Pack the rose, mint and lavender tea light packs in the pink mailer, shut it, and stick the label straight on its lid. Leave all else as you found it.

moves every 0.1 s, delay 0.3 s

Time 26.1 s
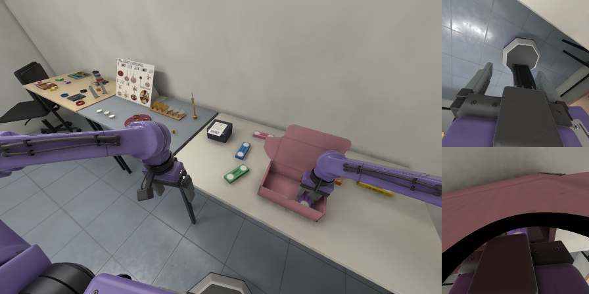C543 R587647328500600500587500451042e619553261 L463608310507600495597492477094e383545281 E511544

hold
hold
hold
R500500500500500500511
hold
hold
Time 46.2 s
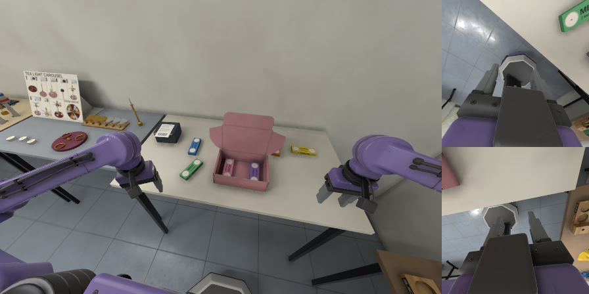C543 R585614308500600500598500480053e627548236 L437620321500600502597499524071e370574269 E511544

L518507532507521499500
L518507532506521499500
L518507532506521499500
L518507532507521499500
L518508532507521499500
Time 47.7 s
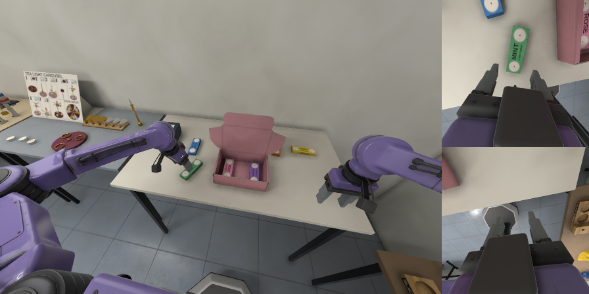C543 R585614308500600500598500480053e627548236 L458630357514597521583500444071e384575294 E511544

L503506505
L507513510500500500500
L511522516
L513528520500499500500
L510531517
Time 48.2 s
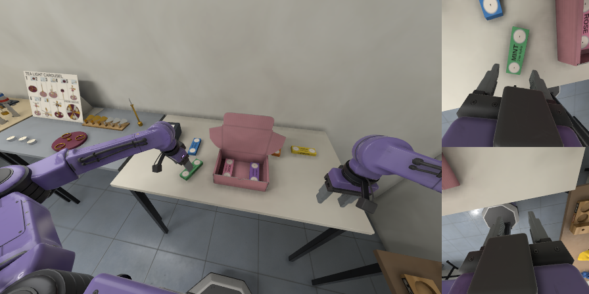C543 R585614308500600500598500480053e627548236 L459631358514597521582500443068e384575295 E511544

L507529511
L503524504e505511504
L501518501
L500510500
hold
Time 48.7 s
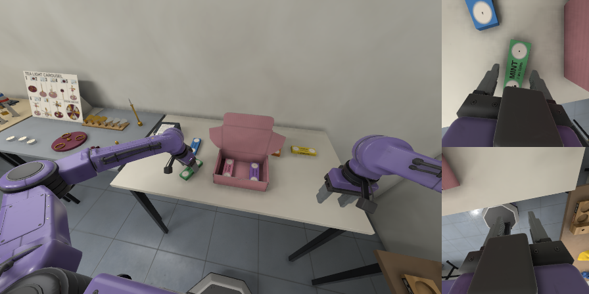C543 R585614308500600500598500480053e627548236 L463644365514597521583500444068e390578301 E511544

L500501500
hold
hold
L500500500500500500472
hold
hold
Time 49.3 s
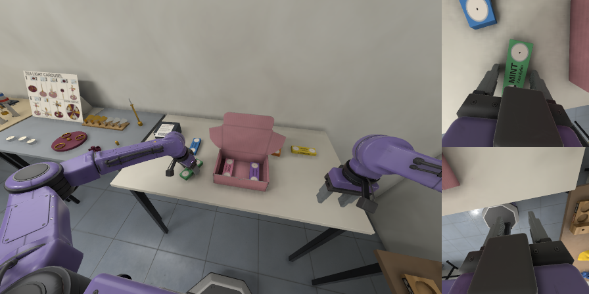C543 R585614308500600500598500480053e627548236 L463647365514597522583500444068e391580302 E511544

hold
L500493500
L500482500
L502467500
L506453499500499500500
L516450498500497500500e508483507
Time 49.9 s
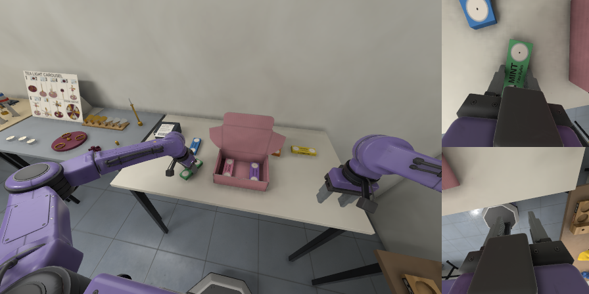C543 R585614308500600500598500480053e627548236 L463647365514597521583500444043e391580302 E511544

L530455497500494500500e517486514
L544468496500492500500
L553480496500490500500
L558489495500489500500
L559494495500489500500e548490525
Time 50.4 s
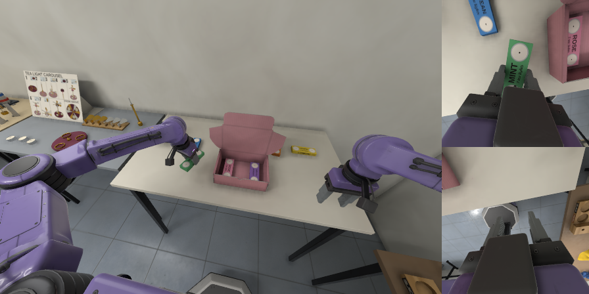C543 R585614308500600500598500480053e627548236 L469628365514597522585500447043e393573304 E511544

L559495495500489500500e550492522
L559496495500489500500e551493518
L559495495500488500500e556491515
L559495494501489499500e557490511
L554495495501490499500e552491506
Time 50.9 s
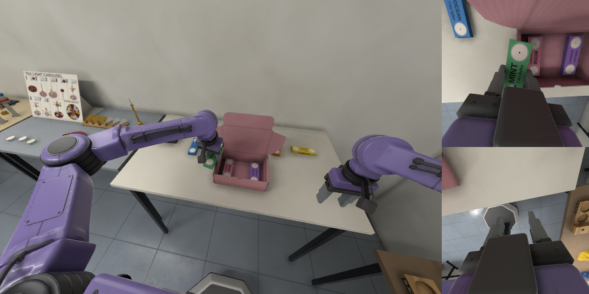C543 R585614308500600500598500480053e627548236 L494622363509597524593500462043e413568315 E511544

L545496496501492499500e545495503
L530497497500494500500
L515498498
hold
hold
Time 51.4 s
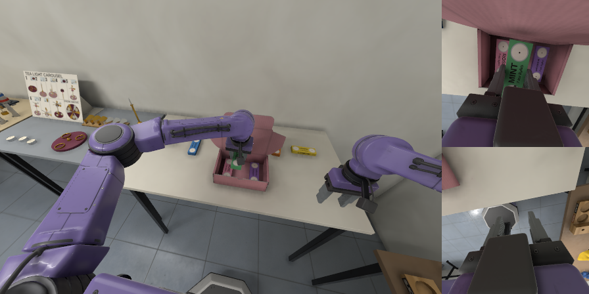C543 R585614308500600500598500480053e626548236 L519620360505597525598501479043e437564319 E511544

hold
hold
L500511502
L500523503
L500538503e500520502
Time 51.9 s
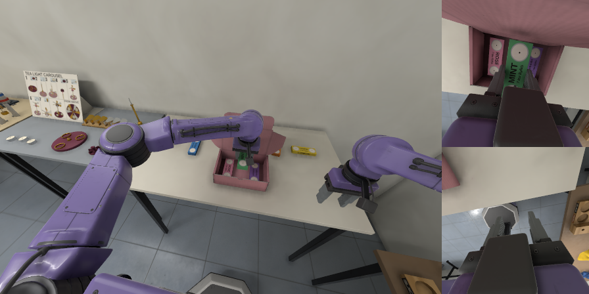C543 R585614308500600500598500480053e627548236 L523620360504597525598501481043e442563319 E511544

L500546503e503526503
L500549502
L500545501
L500534499
L500522499
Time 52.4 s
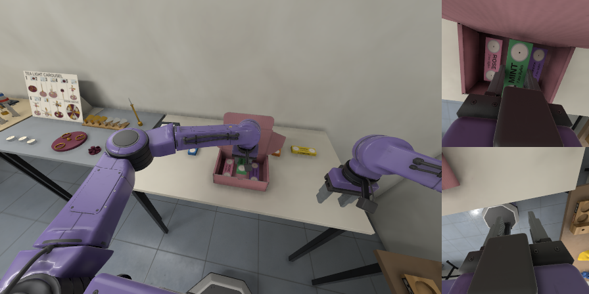C543 R585614308500600500598500480053e627548236 L523632361504597525598501481043e442569320 E511544

L500510500
hold
hold
hold
R500500500500500500517 L499500500500500500511
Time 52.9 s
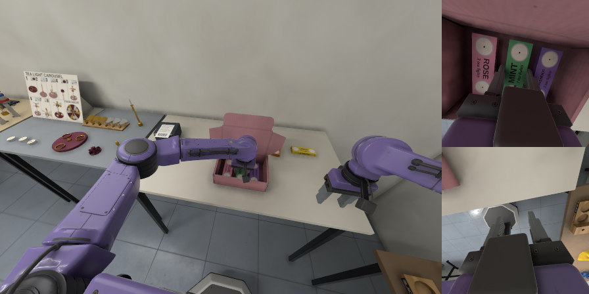C543 R585614308500600500598500480053e627549236 L523647361504597525598501481043e443576320 E511544

hold
hold
hold
R499499502500498500500 L500493500
R497497506501494500500 L500482500e497495500
R494494512503488499500 L500465500e497486500
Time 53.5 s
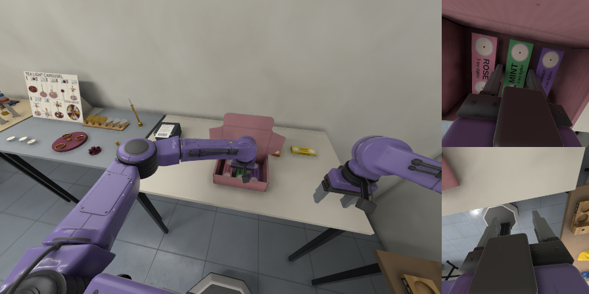C543 R585614308500600500598500480070e627549236 L523647361504597525598500481054e443576320 E511544

R492492516504483499500 L500451499e495479499
R491490520504479499500 L498443500501502500500e493472498
R491489521504478500500 L494442501501506500500e491474498
R490490522505478499500 L489451502501512501500e484479497
R490490522505478499500 L484464503501517502500e481489498
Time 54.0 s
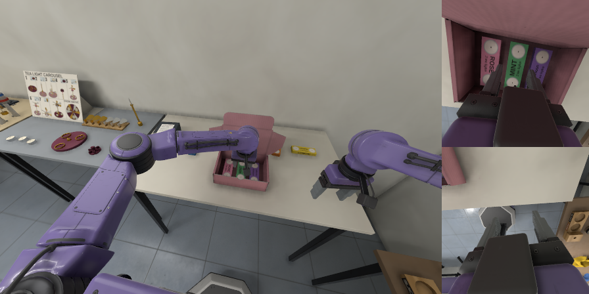C543 R583612312501600503600499496070e626547238 L523633361505597525598500481054e442571320 E511544

R490490522505478499500 L481477504502520503500
R490489522505478500500 L480484504502521503500
R490490521505478500500 L481487504502521503500
R490490521505478499500 L481488504502521503500
R490490521504479499500 L481488503502521503500e478505497
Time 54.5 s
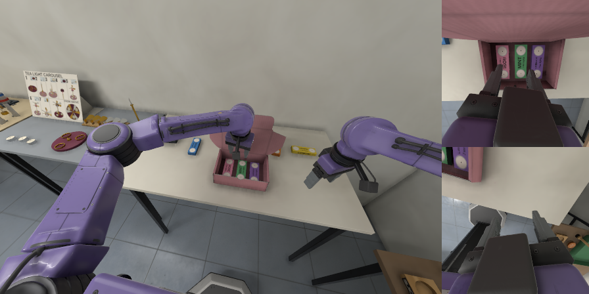C543 R579607323500599510595497531070e623545245 L517615362508596527591503459054e435563319 E511544

R489489522505479499500 L480488504502521502500e478507497
R489490521505478499500 L480488504502521502500e480507497
R489490521505478499500 L480488504502521503500
R490490521505478499500 L480488503502521503500
R490489521505479500500e495505514 L480487503502521503500
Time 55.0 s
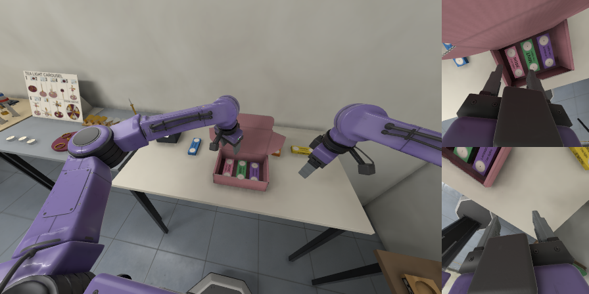C543 R574602332496599517579493561070e620544251 L508609364514596526572508431054e425564318 E511544

R490489521505478500500 L480487503502521502500
R490490521504478499500 L480488503502521503500
R489490521504478499500 L481488503502521503500e486503495
R489490522505479499500 L481488503502521503500e488506496
R488491528505479500500 L480487503502521502500
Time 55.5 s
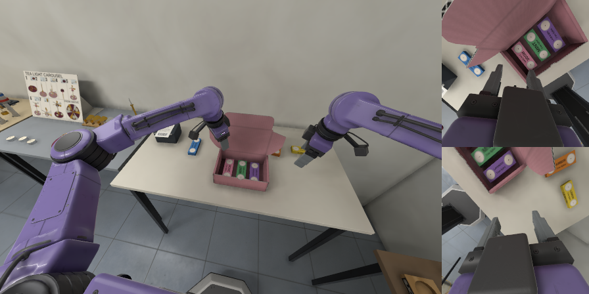C543 R569597342490597521553487584070e618546257 L499603366518595524545514412054e416566316 E511544

R488493537505481500500 L480488503502521502500
R489496541503485500500 L480488504502521503500
R492500538 L481488505502521503500
R495501527501497500500 L484488510502520503500
R498501514 L491489519502519502500
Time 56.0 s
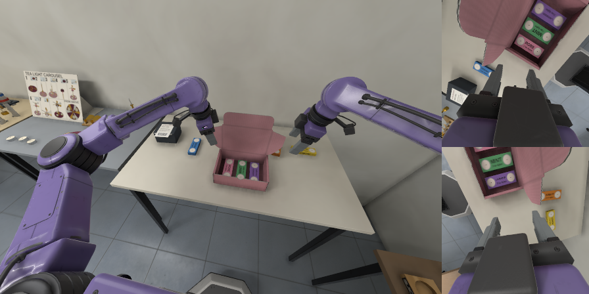C543 R564593355484596523523480595070e612547267 L490597367522595521512518402054e409567314 E511544

L499494525501515502500e519502509
L507498527501509501500e523503510
L510502521e521503509
Re502503500
L502501504
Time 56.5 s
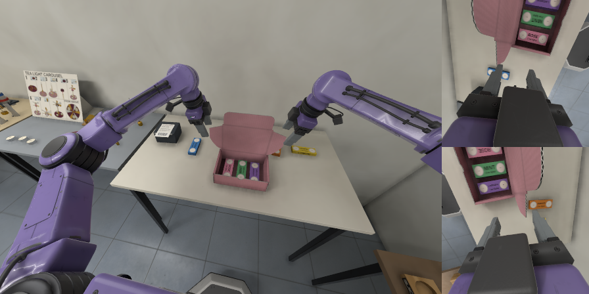C543 R562593364483596523518480596070e605548275 L485593375524596516483520404054e410567314 E511544

hold
hold
hold
R498513503 L503512502500500500517
R496525506 L506525504
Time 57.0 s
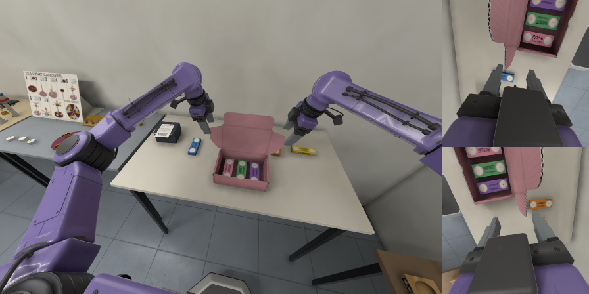C543 R562593364483596524518479596070e605549275 L487594379524596516482521404054e416568316 E511544

R494535508 L509535505
R494534509 L509535506e505516503
R496524505 L506524504e505513503
hold
R499501499
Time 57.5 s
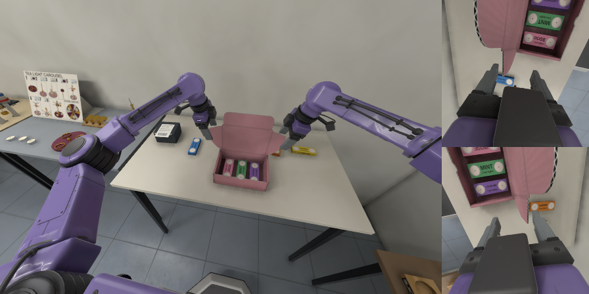C543 R561602366483596524518480596070e605551276 L490602380524596516482521404071e416571316 E511544

hold
hold
R500500501500500500460 L500500500500500500460
R500500500500500500460 L500500500500500500460
R500500500500500500460 L500500500500500500460
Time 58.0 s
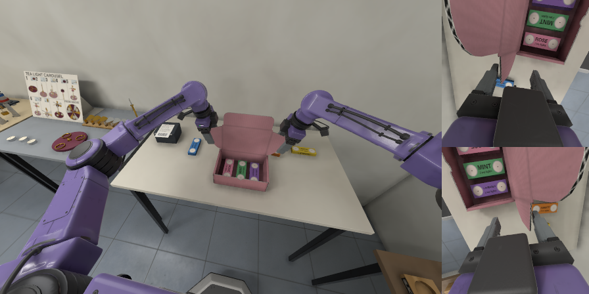C543 R560607367483596524518479596070e604554278 L491607381524596516482521404071e417574317 E511544

R500500499500500500469 L500500500500500500470
hold
hold
R500500500500501500500
R499501498501504500500 L500500498500496499500
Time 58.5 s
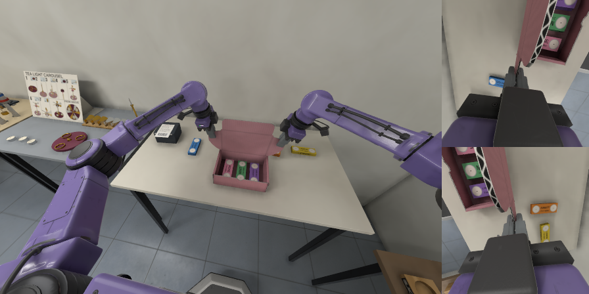C543 R560607367483596524518479596007e604554278 L491607381524596516482521404007e417574317 E511544

R499501497501509501500e505500495 L500500496500491498500
R498502494502515503500 L499501494500485497500
R497502493502519504500 L500501492500481496500
R496502492502521504500 L500502492501479495500
R496502492502521505500 L501502491501478495500
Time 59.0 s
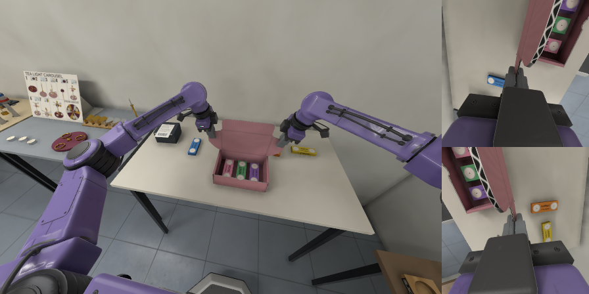C543 R560607367484595526526479594007e605553277 L491607380525595518489521403007e416574316 E511544

R496503493502522505500 L502502491500478494500e490501496
R495503493502522505500 L502502491500478494500
R495503493503522505500 L503503492500478494500
R494503493503522505500e502492494 L503503492501478493500
R494503493503522505500e501493495 L504503492501478493500
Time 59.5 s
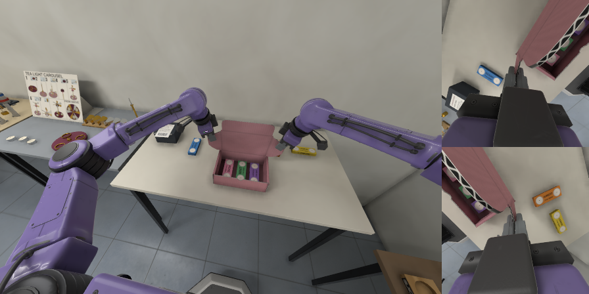C543 R559607363487593535556478580007e608550273 L491608376524593527523522405007e410573314 E511544

R494504494503522506500 L504503492501478493500
R493504494503522506500 L504503492501479493500
R493504495504522506500 L505504492501479493500e498500499
R493504495504521506500 L505504493502479493500e500501500
R493504495504521506500 L505504493502479493500e502501501
